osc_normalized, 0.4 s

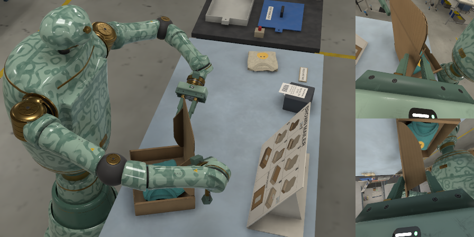R 515 -96 241, -56 59 -57, -71 -71 -4, 56. L 420 137 240, -5 -88 -47, -100 7 -2, 31. Base. Camera 829 -1092 1366, -25 71 -66, 95 32 -1

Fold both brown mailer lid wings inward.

[0.000, 0.000, 0.000, 0.000, 0.000, 0.000, 0.11, 0.001, 0.001, -0.009, -0.113, -0.012, 0.252, 0.56, 0.000, 0.000, 0.000]
